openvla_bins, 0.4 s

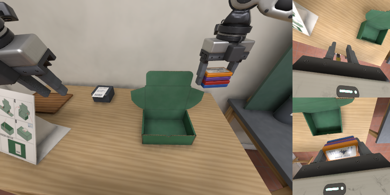R 216 -57 364, 0 78 63, 100 -6 7, 80. L -226 -17 269, 5 53 85, 100 -8 -1, 34. Base. Camera 524, 0 -78 -62

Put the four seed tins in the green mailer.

128 128 128 128 128 128 160 128 128 128 128 128 128 78 131 128 119
